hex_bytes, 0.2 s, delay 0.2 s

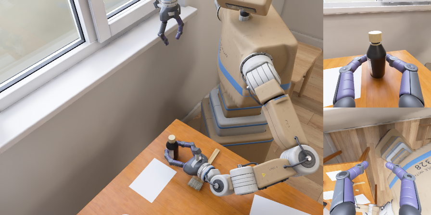R 6 660 991, 3 100 -3, 77 -1 64, 41, tips 0 -29 146, 0 29 147. L -4 879 616, -65 15 74, 75 0 66, 37, tips 0 26 145, 0 -28 146. Camera 937, -4 73 68, 100 5 0

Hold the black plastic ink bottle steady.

82E7F586780C81A9A6AB78008008008008008008F28CD8EF6DF7FF823D34800800800800800800
